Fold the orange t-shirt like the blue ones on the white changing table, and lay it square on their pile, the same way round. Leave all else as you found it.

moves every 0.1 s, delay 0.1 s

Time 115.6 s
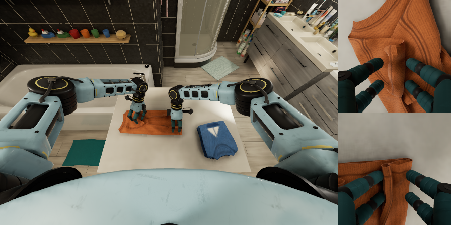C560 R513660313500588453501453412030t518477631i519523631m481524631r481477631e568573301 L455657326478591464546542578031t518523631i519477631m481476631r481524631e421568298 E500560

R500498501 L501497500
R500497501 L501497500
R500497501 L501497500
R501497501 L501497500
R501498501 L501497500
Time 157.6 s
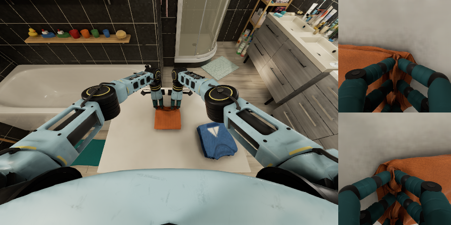C560 R512658348492596472501472404000t519489629i519504631m481509633r481495631e544576297 L487658348509596473500528596000t518511630i519494631m481493632r481510632e450577299 E500560

hold
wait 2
L499498497
L499498496
hold
hold
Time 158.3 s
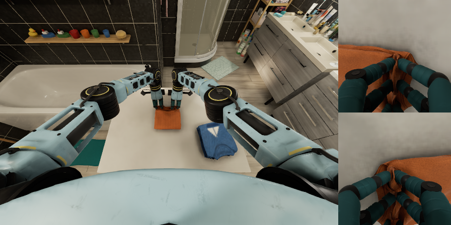C560 R512658348492596472501472404000t519489629i519504631m481509633r481495631e543576297 L487658348509596473500527596000t518511630i519494631m481493632r481510632e449577299 E500560

hold
hold
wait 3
R501497496e507498504 L500497497
R501495495e514495507 L500496496499500500500
R502492494499500500500e519492508 L500493495
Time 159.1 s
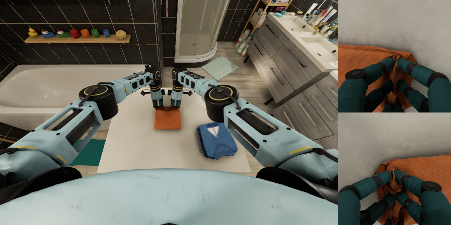C560 R512658348492596472501472404000t519489629i519504631m481509633r481495631e546575298 L487657348509596472500528596000t518511630i519494631m481493632r481510632e449577299 E500560

R502489493e521490508 L500490494
R501487491 L499488493499500500500
R501485490499500501500 L499486492498500500500
R501486490498501501500 L500487491
R502488490 L500489490498500500500
